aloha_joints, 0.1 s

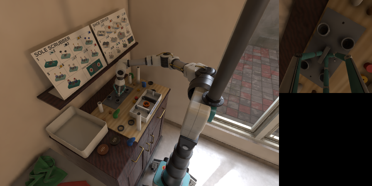R joints 72 42 -81 68 -106 72 29, 668 -255 36, 17 0 -99, -98 3 -17, 9, tips 0 -18 199, 4 6 197, -4 6 197. Torso joints 495. Base. Camera 44 551 1019, 33 -64 -69, -89 -46 0
[1.249, 0.725, -1.420, 1.180, -1.858, 1.265, 0.498, 0.05, 0.000, -0.018, 0.199, 0.004, 0.006, 0.197, -0.004, 0.006, 0.197, 0.495, 0.000, 0.000, 0.000]

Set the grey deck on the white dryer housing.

[1.249, 0.723, -1.419, 1.176, -1.856, 1.265, 0.494, 0.06, 0.000, 0.001, 0.192, -0.015, -0.008, 0.188, 0.015, -0.008, 0.188, 0.495, 0.000, 0.000, 0.000]
